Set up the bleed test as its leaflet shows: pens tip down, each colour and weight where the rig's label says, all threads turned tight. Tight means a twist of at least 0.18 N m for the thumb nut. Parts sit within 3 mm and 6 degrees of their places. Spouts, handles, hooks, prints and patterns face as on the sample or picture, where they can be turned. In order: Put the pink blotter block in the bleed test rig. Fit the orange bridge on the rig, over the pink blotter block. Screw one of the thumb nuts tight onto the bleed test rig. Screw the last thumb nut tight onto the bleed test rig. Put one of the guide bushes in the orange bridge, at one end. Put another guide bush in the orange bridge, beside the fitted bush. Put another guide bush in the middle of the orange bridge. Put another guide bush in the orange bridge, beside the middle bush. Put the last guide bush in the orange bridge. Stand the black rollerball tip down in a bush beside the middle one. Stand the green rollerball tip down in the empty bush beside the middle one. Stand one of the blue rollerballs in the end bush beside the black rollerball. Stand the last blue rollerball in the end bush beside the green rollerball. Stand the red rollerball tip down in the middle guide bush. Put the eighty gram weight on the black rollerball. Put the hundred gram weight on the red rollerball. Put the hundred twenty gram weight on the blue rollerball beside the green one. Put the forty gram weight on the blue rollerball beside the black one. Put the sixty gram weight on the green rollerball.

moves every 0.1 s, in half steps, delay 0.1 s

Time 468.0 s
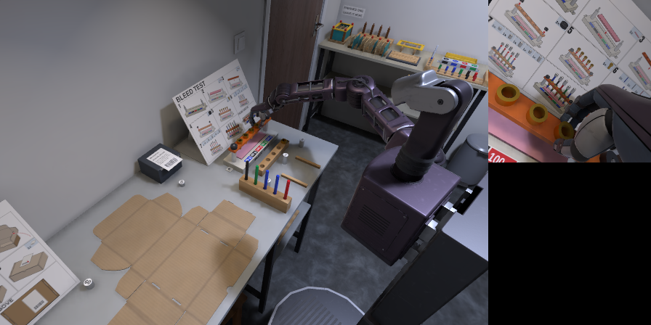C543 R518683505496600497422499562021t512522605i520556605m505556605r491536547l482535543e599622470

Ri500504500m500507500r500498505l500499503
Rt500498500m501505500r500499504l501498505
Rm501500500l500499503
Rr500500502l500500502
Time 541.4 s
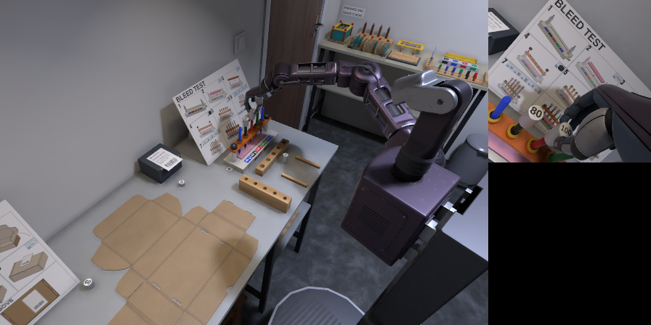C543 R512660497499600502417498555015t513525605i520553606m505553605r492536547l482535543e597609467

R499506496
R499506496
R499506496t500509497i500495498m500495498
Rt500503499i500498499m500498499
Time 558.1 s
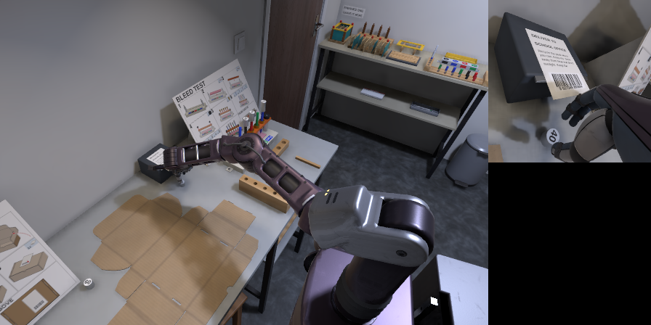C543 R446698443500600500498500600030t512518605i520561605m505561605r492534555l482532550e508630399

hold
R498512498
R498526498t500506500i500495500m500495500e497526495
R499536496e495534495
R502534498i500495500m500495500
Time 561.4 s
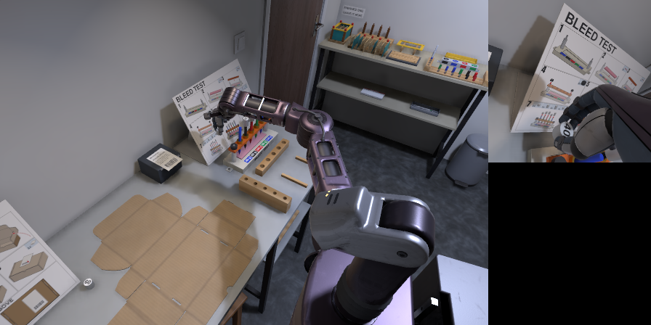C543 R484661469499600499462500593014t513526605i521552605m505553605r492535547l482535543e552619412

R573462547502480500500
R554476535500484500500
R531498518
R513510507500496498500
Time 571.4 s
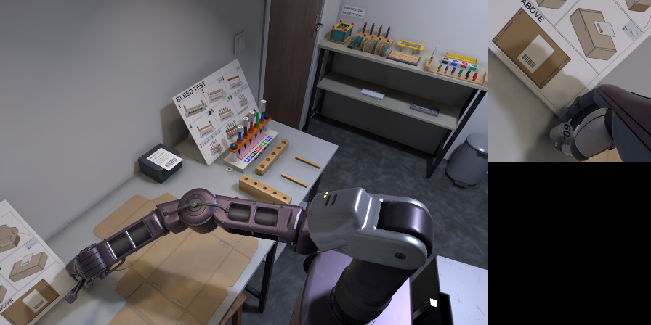C543 R396699345500600500412500547015t513525604i520553605m505553605r492533550l482533545e479636358

R502438498500496500500
R502464498
R500484498
R501496496
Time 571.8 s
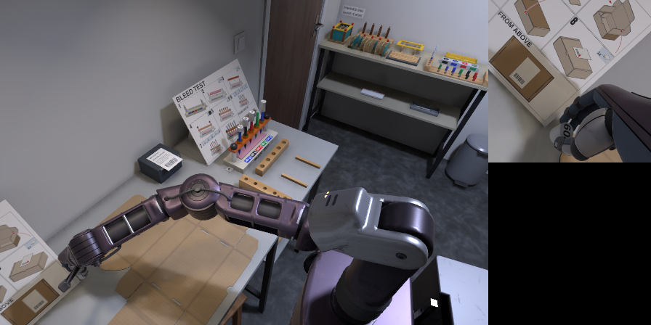C543 R396687345500600500411500545015t513525604i520553605m505553605r492534548l482534543e479629361

hold
Rr500501499l500501500
B500499500
B497492498
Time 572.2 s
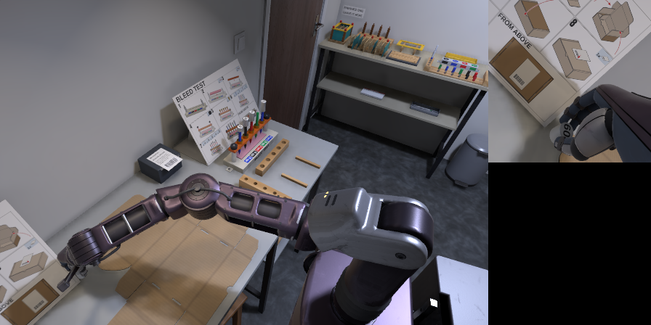C543 R396687345500600500411500545015t513525604i520553605m505553605r492535547l482535543e479629361

B492479495
Rr500501500 B486464491
B481452488
B478445486
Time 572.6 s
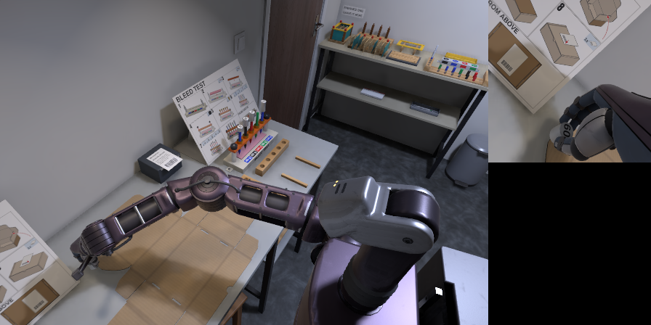C543 R404687355500600500412500547015t513525604i520553605m505553605r492535547l482535543e485629368

B478446486
B480451487
B484461490
B490474493
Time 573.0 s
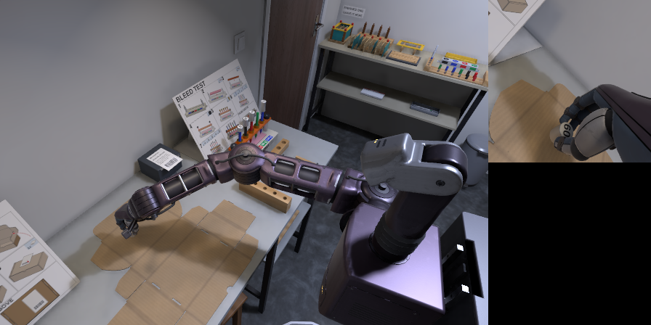C543 R423687379500600500413500550015t513525604i520553605m505553605r492536547l482535543e504629388

hold
hold
hold
hold
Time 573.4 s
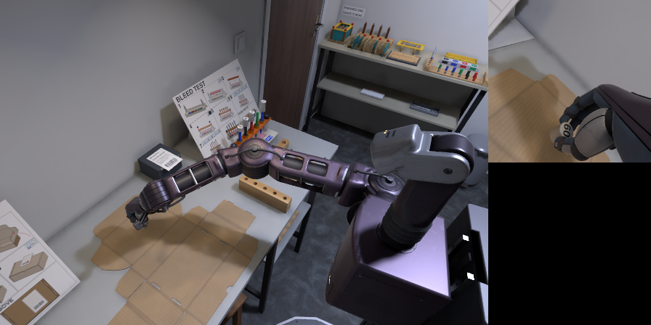C543 R426687383500600500414500551015t513525604i520553605m505553605r492536547l482535543e510629393

R505496505500500500500
hold
R502498498
hold
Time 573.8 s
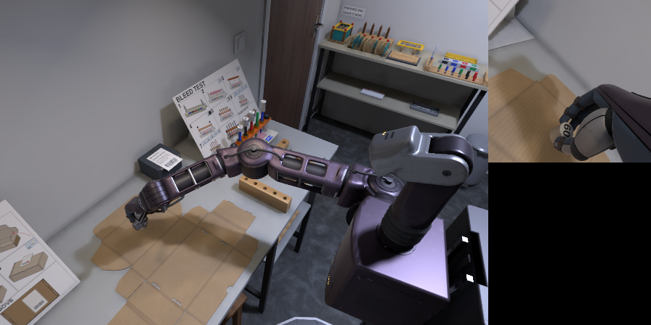C543 R426687383500600500414500551015t513525604i520553605m505553605r492536547l482535543e510629393

hold
hold
R504498501
R511494508500502500500
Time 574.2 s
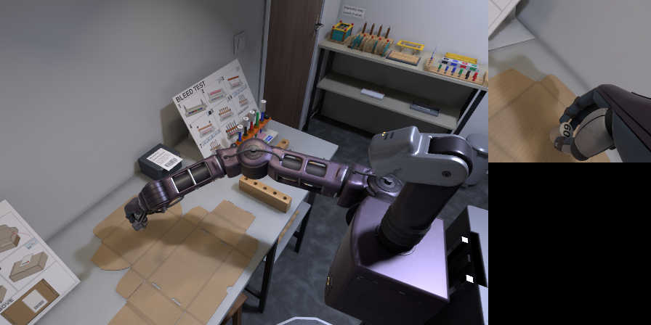C543 R426687383500600500414500551015t513525604i520553605m505553605r492536547l482535543e510629393

R520490522500504500500
R536482546500506500500t499511496
R552476567500508500500
R565470584500512500500
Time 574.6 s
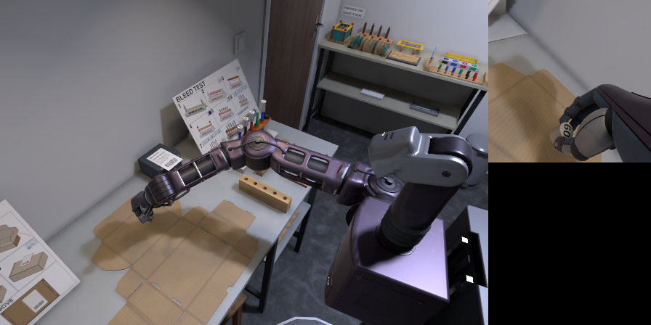C543 R431685390500600500415500553015t512525604i520553605m505553605r492536547l482535543e513627399

R571468589500512500500
R571468589500512500500
R571468589500512498500
R571468589500514498500t502511497m501494497
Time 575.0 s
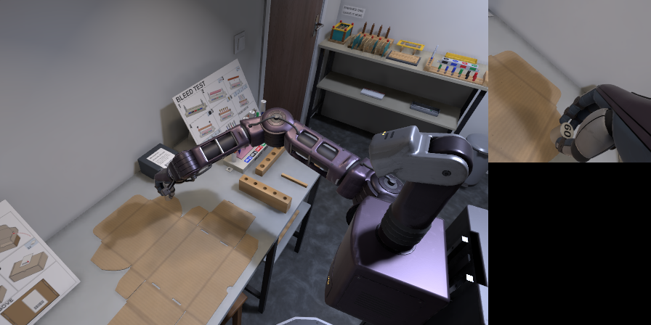C543 R445679408499600500420500560015t511525604i520552605m505553605r492536547l482535543e525620416

R570468591500514500500
R570468591500512500500
R570468591500512498500
R571468589500512498500
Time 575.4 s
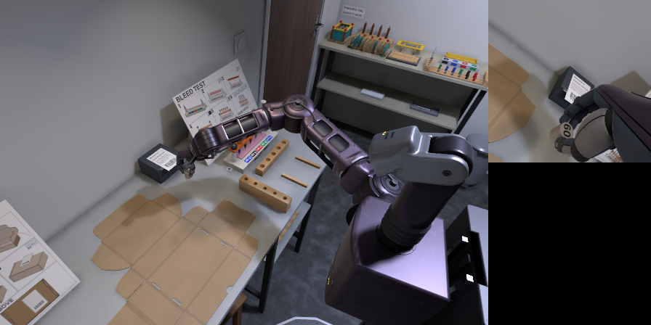C543 R459673427499600500426500567015t512525604i520552605m506553605r492536547l482535543e540617428

R571468589500514500500
R569468589500512500500e572490528
R571466589502512500500
R570466591502512500500
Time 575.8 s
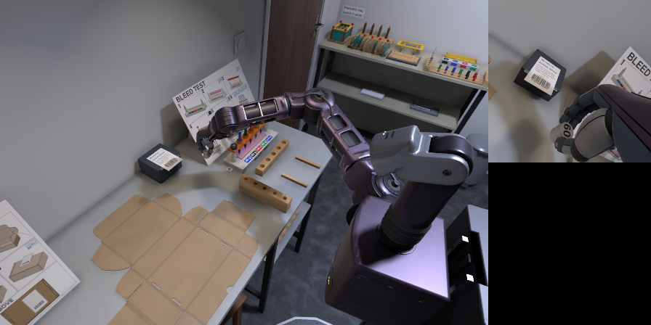C543 R473667446499600499432500573015t512525604i520552605m506553605r492536547l482535543e555615435

R570468591500514498500
R570468591500514498500
R571468589500512500500
R571468589502512500500
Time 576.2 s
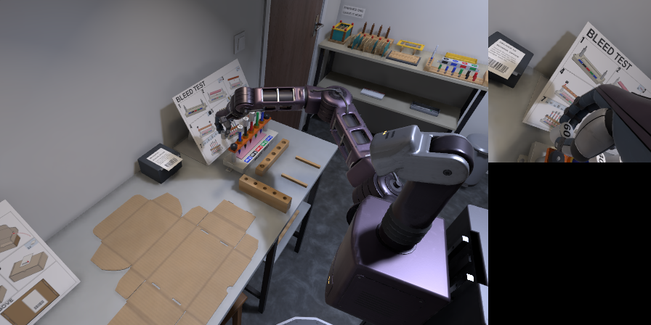C543 R487660465500600500439500579015t512525604i520552605m506553605r492536547l482535543e568615439

R570466591502514500500
R571466589500514500500
R569468589500512500500
R569468589502512500500e518494499
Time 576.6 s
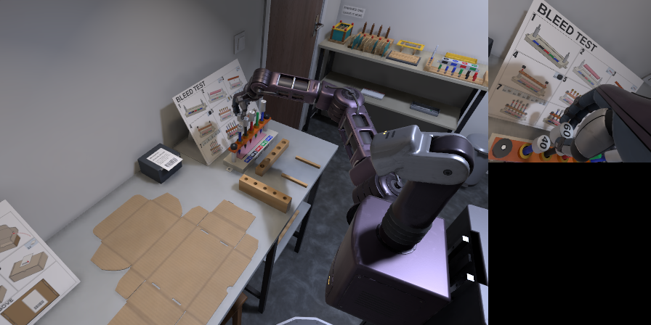C543 R502654484499600499446500584015t512525604i520552605m506553605r492536547l482535543e577616440

R567470586502512498500
R562480579502512500500
R552496567500510500500
R533514541t502511497m499494498
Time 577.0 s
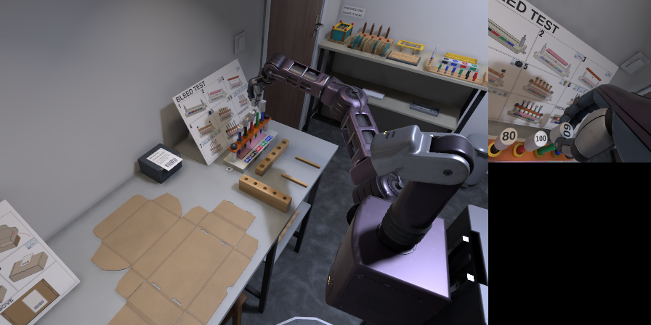C543 R515650502499600500453500588015t512525604i520552605m506553605r492536547l482535543e579616440

R513522515502504498500
R502516500
R501506496
hold
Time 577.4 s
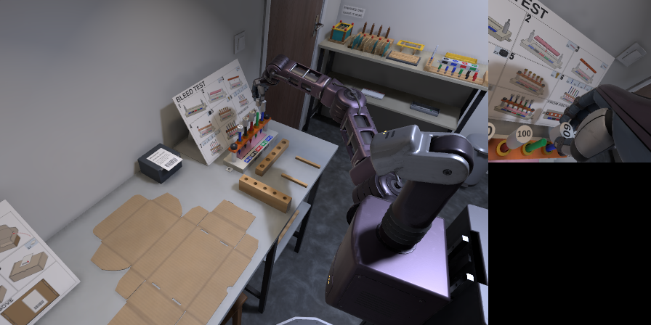C543 R518653506500600500456500590015t513525604i520552605m505553605r492536547l482535543e579617440

hold
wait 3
R499498494
hold
hold
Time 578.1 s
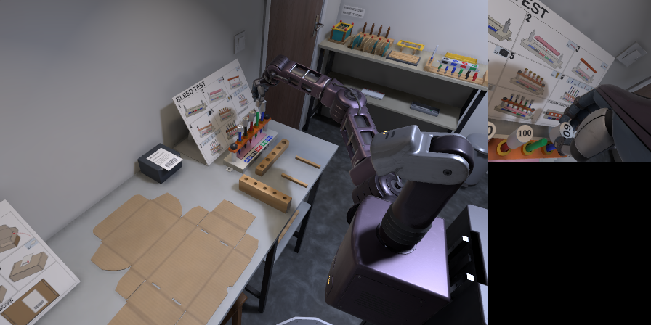C543 R518653505500600500456500590015t513525604i520552605m505553605r492536547l482535543e579617440

hold
R500506498
R500516498
R500530498
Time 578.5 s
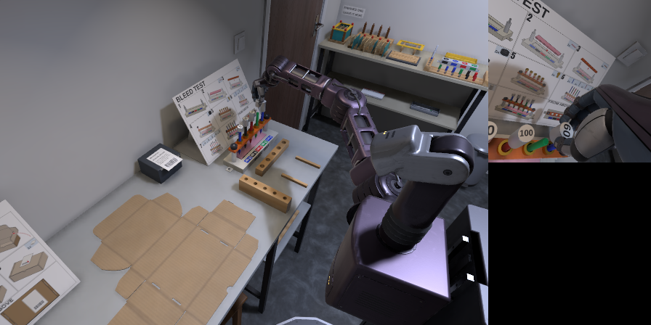C543 R517654505500600500456500590015t513525604i520552605m505553605r492536547l482535543e579617440

R500536498502500502500
R501530496
R503520496
R501512496
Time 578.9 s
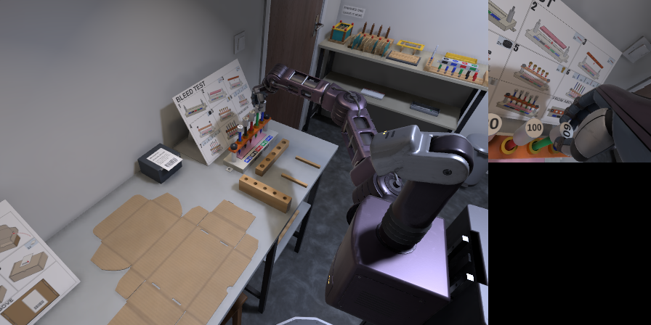C543 R517661506499600501456499590015t513525604i520552605m505553605r492536547l482535543e581620441

R501510496
hold
hold
hold
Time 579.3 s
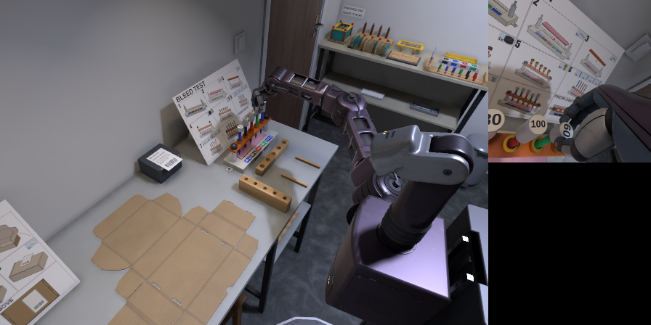C543 R518663505499600501456499590015t513525604i520552605m505553605r492536547l482535543e581621441

R500502500
R500504502
R500506500
R502506498
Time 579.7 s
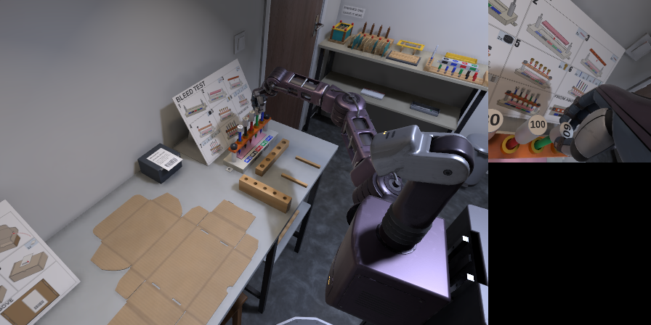C543 R517664506499600501455499590015t513525604i520552605m505553605r492536547l482535543e580621441

R503506496
R501506496t500508498i499496499m500496498
Rt500503500i500499500m500499500
Rt500499500i500501500m500501500
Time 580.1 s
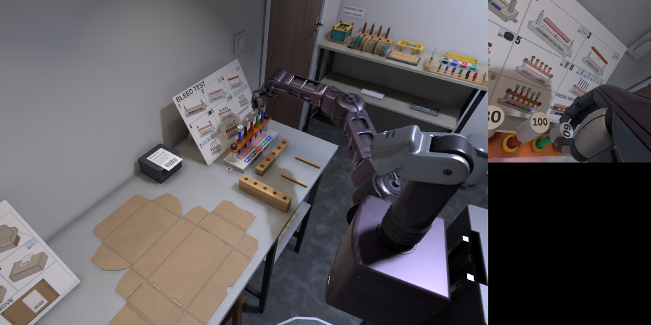C543 R518665506499600501456499590015t513525604i520553605m505553605r492536547l482535543e581622441

Rt500497500i500503500m500503500
Rt500495500i500505500m500505500
Rt500494500i500507500m500507500r500500503l500498502
Rt500496500i500505500r500499503l500499502
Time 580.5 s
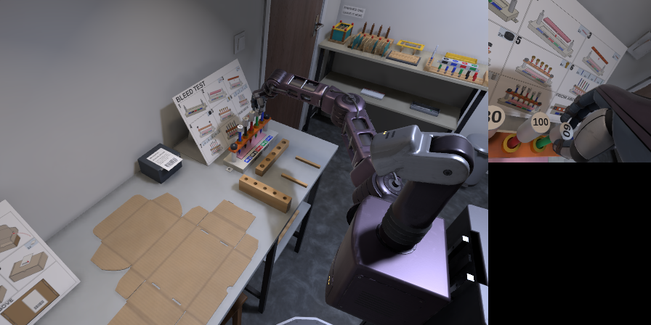C543 R518665506499600501456499590023t513521604i520557605m505557605r492536547l482535543e581622441

Rm500503500r500498506l500498505
Rr500499503
R501498496r500500503l500500503
Rr500500502l501500501
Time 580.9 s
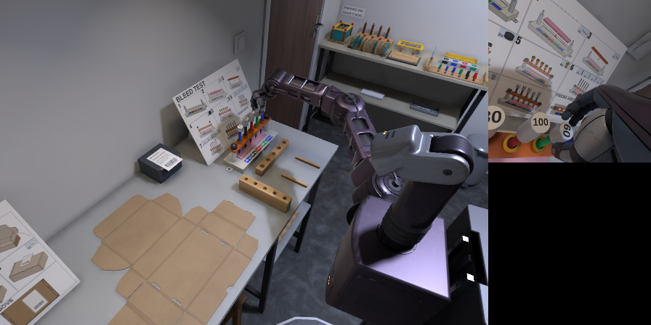C543 R517665506499600501456499590030t512518604i520560605m505561605r492534553l482533548e581622441

Rl501500501
Rr500500502l500500501
Rl500500501
R501490496r500500501l500500501
R501478496
R508454491t500492500i500508500m500508500
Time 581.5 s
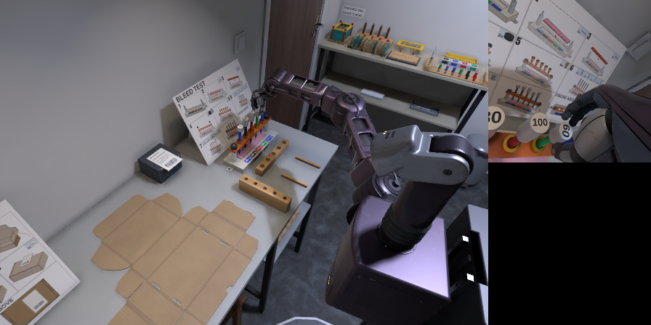C543 R518664506499600501456499590030t512518604i520560605m505561605r492534555l482533550e581622441

R519428483
R531410475
R538404473498500498500
R533418476
